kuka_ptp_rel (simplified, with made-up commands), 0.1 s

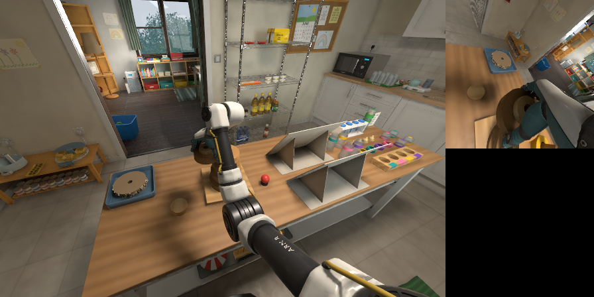R joints 51 -3 89 22 -107 -27, 601 -144 286, 0 0 -100, 76 65 0, 96, tips 16 -14 122, 21 108 123, 4 102 126, -13 99 122, -27 98 106. Torso joints 389. Base. Head -20 36. Camera 83 -32 706, 75 -28 -60, -34 -94 0

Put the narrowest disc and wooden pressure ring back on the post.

PTP_REL {A1 2.73, A2 1.75, A3 -2.53, A4 1.20, A5 -0.02, A6 0.30}
GRIP(89.9)
